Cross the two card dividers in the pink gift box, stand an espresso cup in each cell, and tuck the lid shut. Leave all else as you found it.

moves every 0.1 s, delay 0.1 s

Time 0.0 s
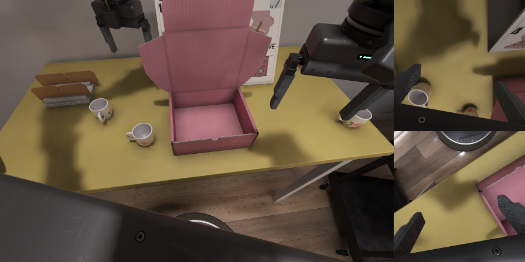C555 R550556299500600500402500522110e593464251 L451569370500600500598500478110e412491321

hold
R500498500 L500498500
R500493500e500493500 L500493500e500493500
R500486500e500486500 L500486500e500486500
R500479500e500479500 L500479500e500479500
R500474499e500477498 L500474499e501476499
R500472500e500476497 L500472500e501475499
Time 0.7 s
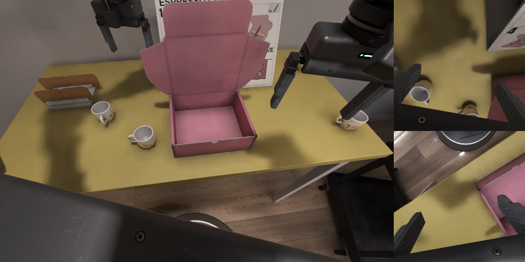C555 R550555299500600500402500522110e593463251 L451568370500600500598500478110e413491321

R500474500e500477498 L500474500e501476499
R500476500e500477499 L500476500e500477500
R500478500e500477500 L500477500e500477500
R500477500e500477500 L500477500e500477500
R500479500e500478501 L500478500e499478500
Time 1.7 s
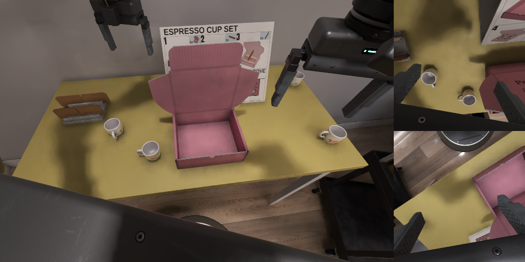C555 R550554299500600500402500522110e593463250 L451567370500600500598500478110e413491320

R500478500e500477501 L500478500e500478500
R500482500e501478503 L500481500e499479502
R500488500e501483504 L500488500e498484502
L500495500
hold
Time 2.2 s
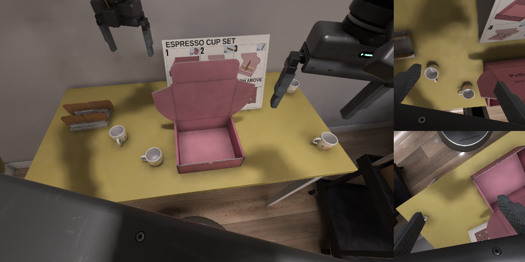C555 R550555299500600500402500522110e593464251 L451568370500600500598500478110e412491321

hold
hold
hold
R500499499 L496508492
L491518485
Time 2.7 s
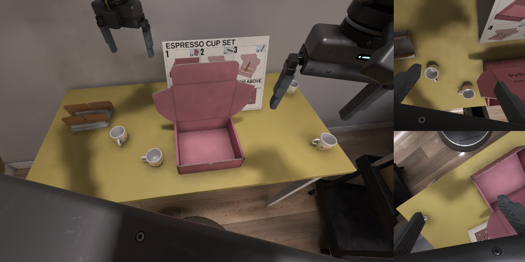C555 R550556299500600500402500522110e593464251 L451569370500600500598500478110e412491321

L485529476
L483532473
L485529475
L490521481
L496511490
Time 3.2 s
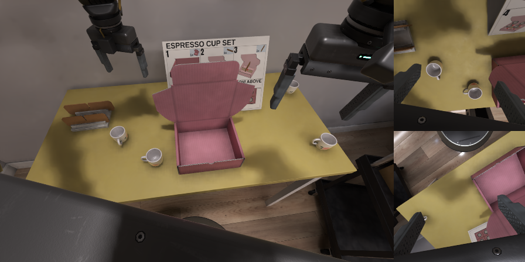C555 R550555299500600500402500522110e593464251 L445581360500600500598500478110e400498320

L499504496
R501500500
hold
hold
B501500505
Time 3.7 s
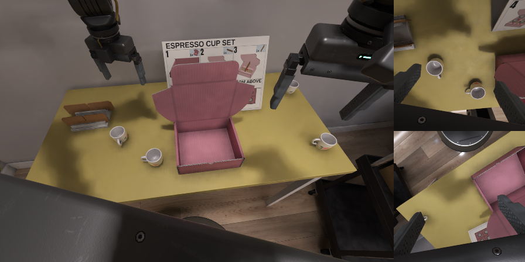C555 R550556299500600500402500522110e593464251 L444584357500600500598500478110e396499320

B504500519
B507500537
L498501501 B509500548
R497500502 L497501501 B508500544
B505500529
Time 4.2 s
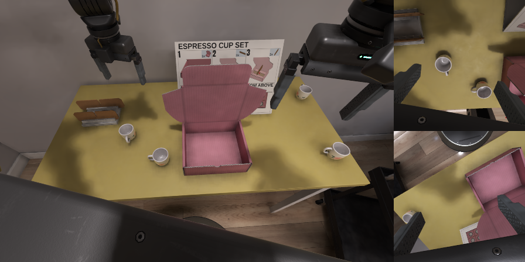C555 R550556299500600500402500522110e593464251 L444584357500600500598500478110e396499320

hold
L504498498
hold
R502500500
R499500501
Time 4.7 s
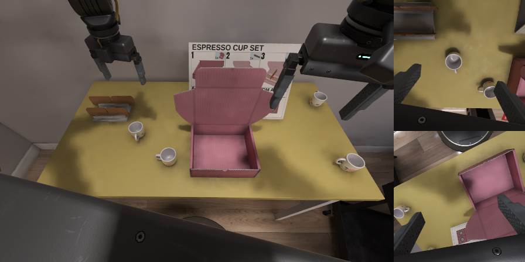C555 R550556299500600500402500522110e592464252 L444584357500600500598500478110e396500320

hold
hold
hold
hold
hold
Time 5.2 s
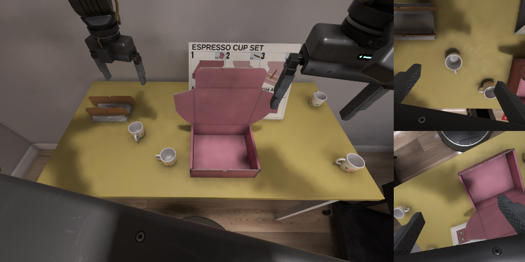C555 R550555299500600500402500522110e593464251 L444584357500600500598500478110e397500320

hold
R498502502500504504460e513507507 L490506502500506500460
R497504504500508508460e528516514 L480513504500514500460
R496507507499513513460e543527521 L468521507500523500460
R494509510498515516460e546532520 L460526509500529500460
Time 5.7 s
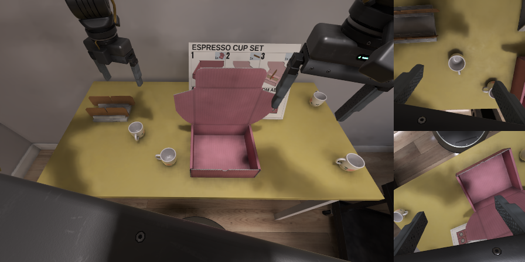C555 R550556300495600500404495527095e598466254 L441586358500600500595500470096e395501320

R493509511497517519460e544533515 L453530510500533500460e472524495
R492509510496518519460 L450531510500535500460e471528495
R492508509495518519460 L449530509500535500470e473527494
R492508509494518519466 L448528509500535501500e474527493
R493507510492517520500 L447523510500536501500e477524492
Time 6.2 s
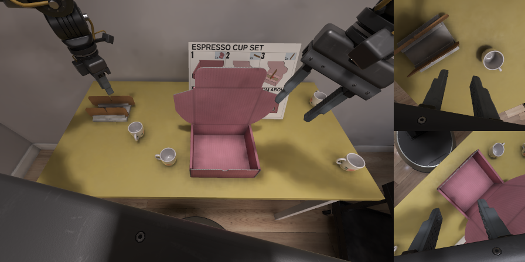C555 R546560305467594500420472552047e618481260 L419600363501600500567499426027e382512317

R494507510491517520500 L447519511501535501500e479522492
R494507510490516520500 L451521511501534500500e483520493
R494507509490515519500 L460524508500530500500e486523496
R493507510489514520500 L474526504500524500500e491523500
R494506511488514520500 L488522503500517500500
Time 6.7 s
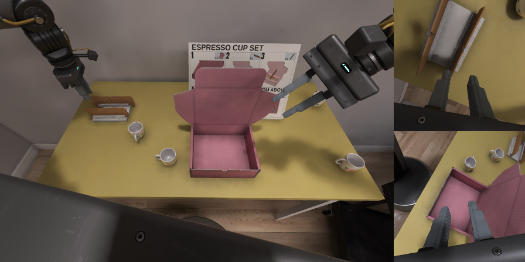C555 R543564309439579500449460576028e633498263 L395611367501600500518499402026e373523314

R495506511486513520500 L498514501501509501500
R496506510485512520500
R495506509485511519500
R495505509485510519500 L500499500
R495505510484509519500
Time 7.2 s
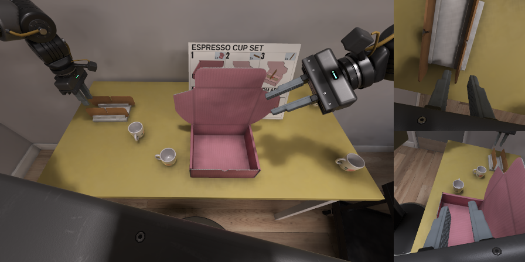C555 R540567314416555500479468593028e642517265 L392617368500600500502500400026e371527314

R495506510483508520500
R496506510483507519500
R497505509485506518500
R497503507488504514500e501524505
R498503505491502510500
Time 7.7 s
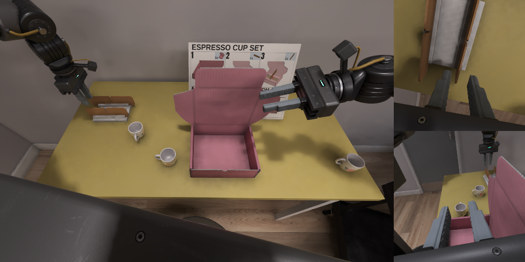C555 R538570319404527501498492600028e646535267 L392617368500600500503500400026e371527314

R498501503495501506500
hold
hold
hold
L501510499
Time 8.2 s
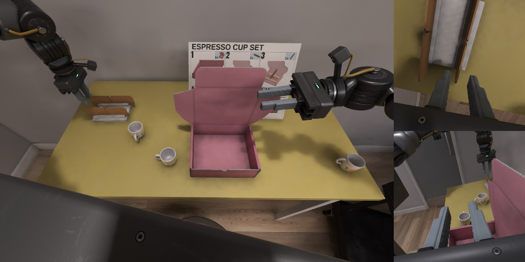C555 R537570321401517501501500600028e646539269 L392617368500600500503500400026e371527314

L501522499500501500500e498515503
L500531499e498520504
L500532500e499523505
L500529500e499523504
L500523499
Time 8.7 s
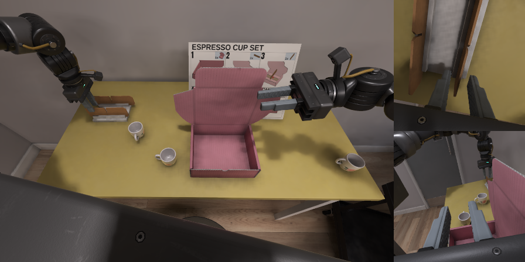C555 R537570321402517501501500600028e646540269 L393629368500600500502500400026e371534316

L500513499
L500505499
L500500500500500499500
L500500500500500499492
hold
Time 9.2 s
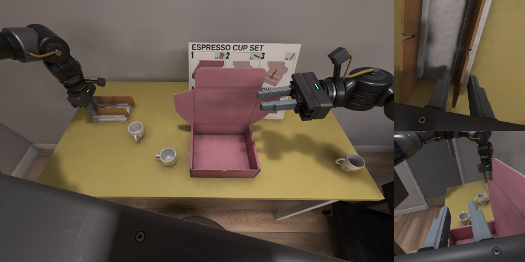C555 R537570321401517501501500600028e646540269 L392633368500600500502500400026e371539317

hold
L500500500500500501492
hold
L501500500500500500496
hold
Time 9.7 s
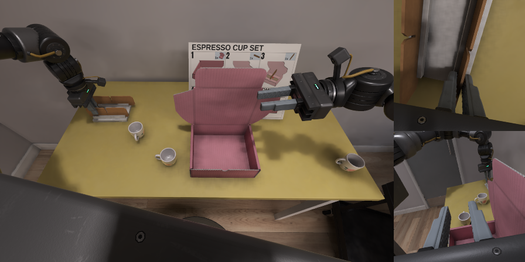C555 R537570321401517501501500600028e646540269 L392633368500600500502500400004e371539317

L500500499500500500497
hold
hold
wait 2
L500489500
L501477500500500499500
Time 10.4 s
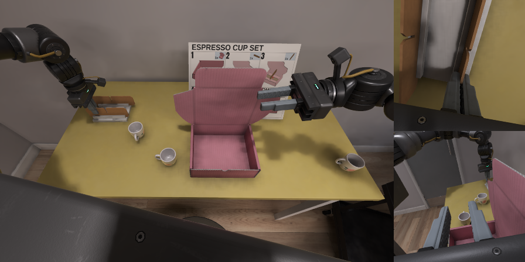C555 R537570321401517501501500600028e646540269 L392633368500600500502500400002e371539317

L508465497500500494500
L517462493500500489500
L533470485499500484500
L546480479499500482500
L555490475499501481500e485504483
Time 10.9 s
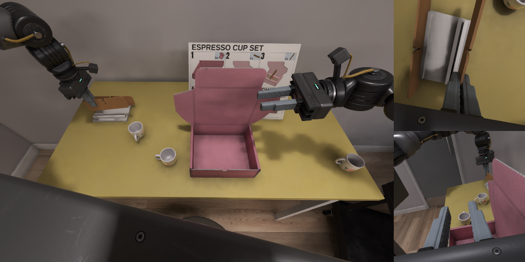C555 R537570321401517501501500600028e646540269 L401619364515599500502500400002e367535311

L558493473500501480500
L559494472500500480500
L558494471500500480500
L558493471500500479500
L557492471500501479500
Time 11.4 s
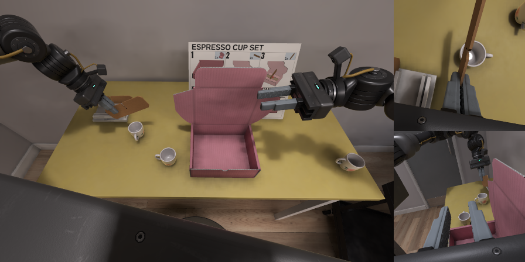C555 R537570321401517501501500600028e646539269 L428615351545589500501499400002e360539304

L556490470500500479500e491511488
L557489470500500478500
L557488471500500478500
L558488473499500478500
L558488477500500479500
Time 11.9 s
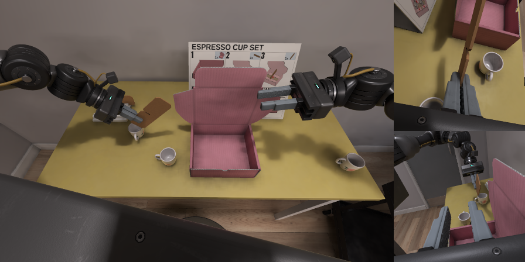C555 R537570321402517501501500600028e646539269 L455610337572569500500499400002e357545300

L560488479500500479500e511513517
L560488481500500480500e517513524
L559488482500500480500e522518528
L560488483500500480500e525522531
L560489484500500480500
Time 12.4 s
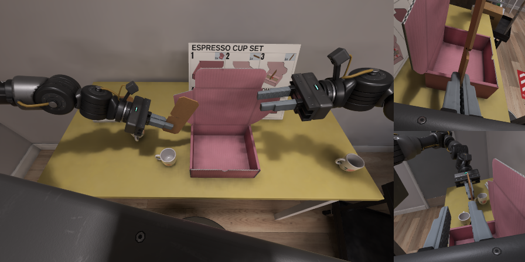C555 R537571321402517501501500600028e646539269 L483604327590543499499499400002e363551308

L561488486500500480500
L559489487500500481500
L558489489500499481500
L553492492500499482500e545541524
L544495495500499485500
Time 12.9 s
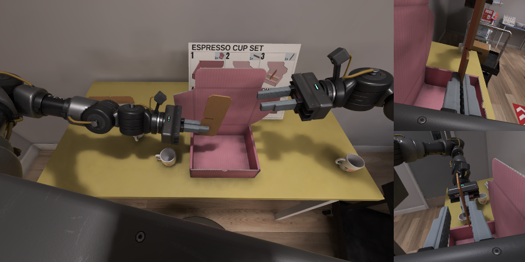C555 R537571321402517501501500600028e646540269 L511599321599513499499500400002e380568323

L530497498500499489500
L516498499
L506499499
L501500499500500499500
hold
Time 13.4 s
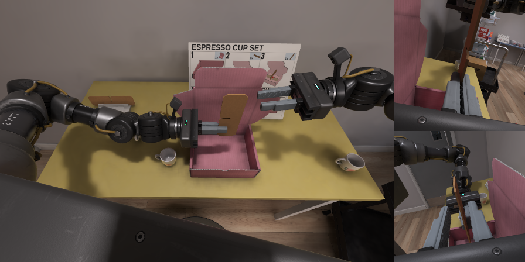C555 R537570321402517501501500600028e646540269 L522597320600500499499500400002e393578328

hold
hold
R491500498500500499500
R481501498
R473503498
R471504499
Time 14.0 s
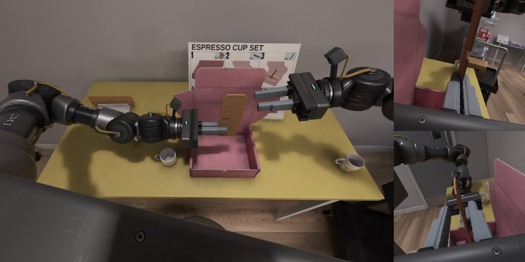C555 R534570320402518501501500600028e645539271 L522597320600500499499500400002e393579328

R474504499
R481503500
R489502500
hold
hold
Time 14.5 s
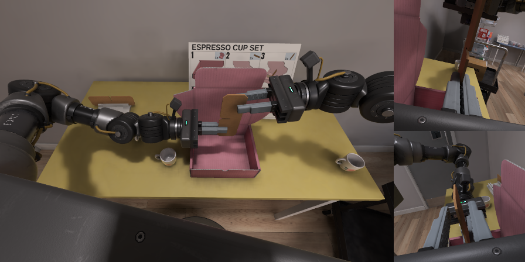C555 R524572320402518501501500600028e640541278 L522597320600500499499500400002e393579328

R500500499500500500492
hold
hold
R500500500500500500492
hold
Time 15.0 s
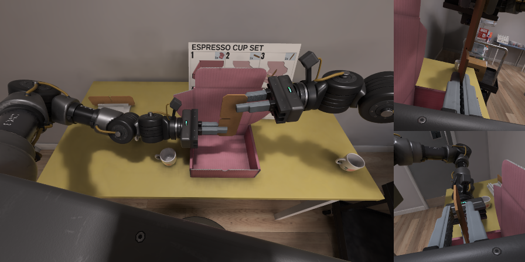C555 R523572320402518501501500600020e640541278 L522597320600500499499500400002e393579328

R500500500500500500495
hold
R500500500500500500497
hold
hold
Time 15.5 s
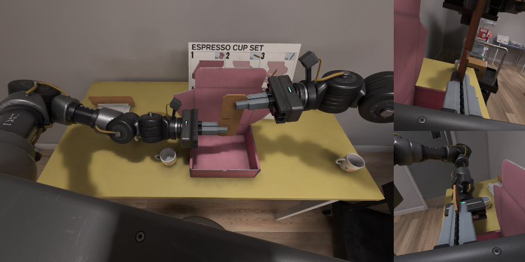C555 R523572320402518501501500600003e640541278 L522597320600500499499500400002e393579328

hold
R500500500500500500497
hold
hold
L500500500500500500524
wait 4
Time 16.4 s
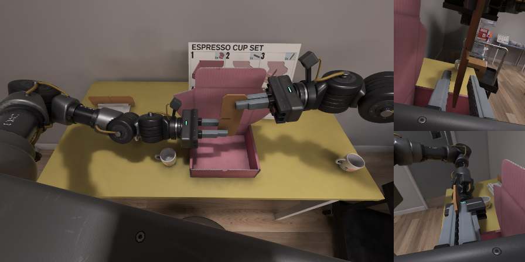C555 R523572320402518501501500600002e640541278 L522597320600500499499500400026e393579328

hold
L494500500
L482500500
L467500501500500502500
L453501502500500504500
R502503497502500498500 L445502507500500506500e452470472
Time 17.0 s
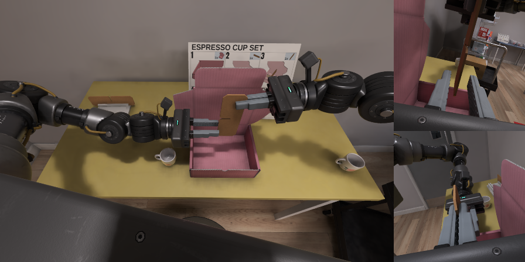C555 R523572320402518501501500600002e640541278 L514598320600501499499500400026e387577325

R508509493506499495500 L442504514500500508500
R515514488511499490500 L445504522500500509500
R519517483516498486500 L447506528500500511500
R521517481519497483500e510475480 L447507531500500511500
R519516480520495482500e506473483 L447507531500500511500
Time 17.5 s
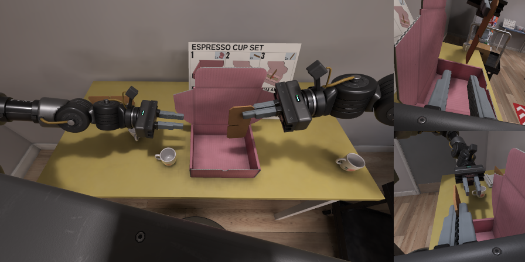C555 R529578315405531503498484599002e642537274 L487600329599516500500500400026e365563310

R518516483520493481500 L446508532500500511500
R516518486520492481500 L447509531500500511500
R516519491519492481500 L448510532500500511500
R515520493518491481500 L448510531500500512500
R513520495517490480500 L448510531500500512500
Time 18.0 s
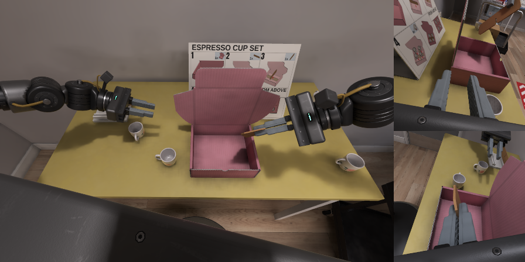C555 R537587308418557508478456587002e644527268 L461604344594533500500499400026e356554299

R512520496517489480500e487478508 L448509531500499512500
R511520497516488480500e483477512 L447507532500499511500e500488501
R511519499515487480500 L447506532500500511500
R510519499513486480500 L447504532500500511500
R510518500513485480500 L448503532500500512500
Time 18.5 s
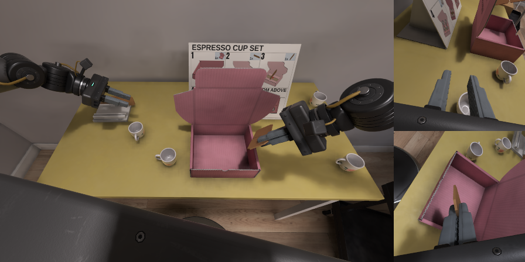C555 R543596307438578512446447566002e638517271 L436608359587550500501499400026e355550297

R510518500512485480500 L448502532500500512500
R510517500511485479500 L448501532500500512500
R510517500509484479500 L448500532500500511500e523479530
R511516500508483479500 L446500533500500512500e530478536
R511516500507483479500e467491523 L448504532500500512500e537483541
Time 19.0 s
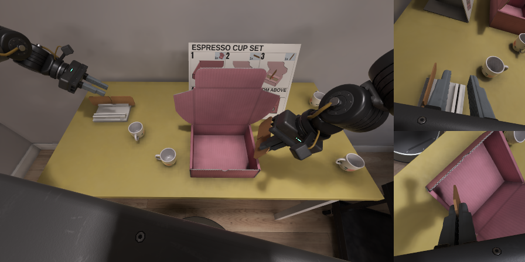C555 R548605307464592515416461538002e626508281 L410608374577564501502499400026e362543307

R511515500506483479500e465494525 L453511530501500512500e540495541
R509514500505483480500 L464517523501500511500e534504532
R509513499503483480500 L477522515501501509500e523510522
R507510499502485483500 L489519507500501506500
R505507499501488487500 L496512502
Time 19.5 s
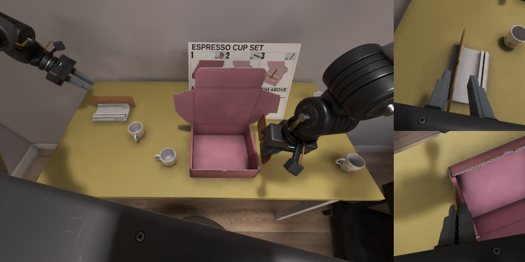C555 R553611307492598517401490509002e608504292 L392614385566575501502500400026e377541322

R504505499501493492500
hold
hold
hold
hold
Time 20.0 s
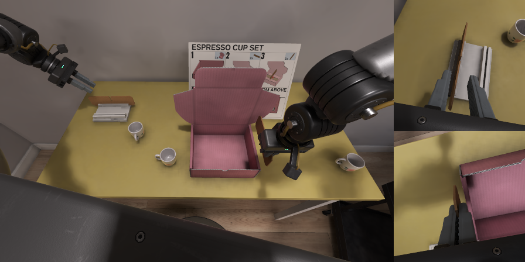C555 R554613307500598517400500501002e599503297 L391616385564577501502500400026e378542324

L500510500
L500521500
L500531500
L500533500
L499530500
R500500500 L500523500
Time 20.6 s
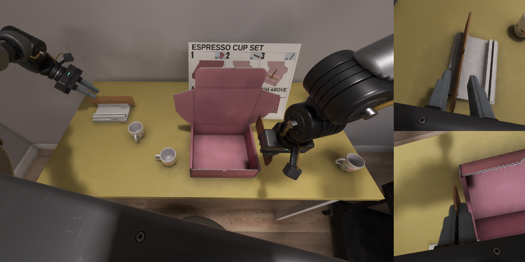C555 R554613307500598517400500501002e599503297 L391626385564577501502499400026e379549325

L500513500
hold
hold
L500500499501500500492
hold
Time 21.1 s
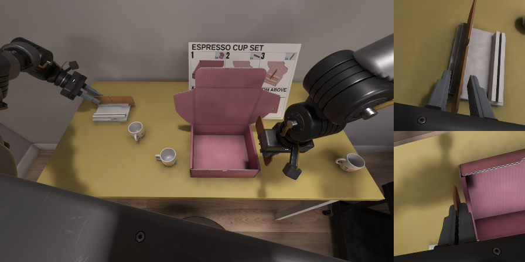C555 R554613307500598517400500501002e599503297 L391632385564577501502500400026e381554325

L500500500500500500492
L500499500500500500492
L500500500500500500494
L500500500500500500496
L500500500500500500497
